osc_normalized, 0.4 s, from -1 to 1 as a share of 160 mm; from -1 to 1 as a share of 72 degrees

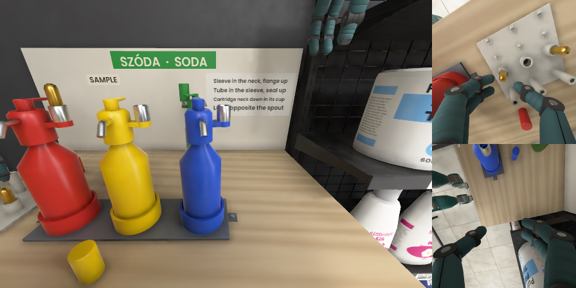R 497 -194 366, 0 1 -100, 98 -18 0, 59, tips 0 -39 145, 12 38 147, -12 37 147. L 498 494 111, 0 0 -100, 48 88 0, 32, tips 0 25 146, 12 -24 146, -12 -24 147. Base. Camera 201 -1 301, 93 -1 -37, -1 -100 0

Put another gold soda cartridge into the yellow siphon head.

[0.000, 0.000, 0.000, 0.000, 0.000, 0.000, 0.05, 0.000, 0.000, 0.000, 0.000, 0.000, 0.000, 0.000, 0.000, 0.000, 0.012, -0.010, -0.184, 0.007, 0.006, 0.000, 0.49, 0.000, 0.000, 0.000, 0.000, 0.000, 0.000, 0.000, 0.000, 0.000, 0.000, 0.000, 0.000]
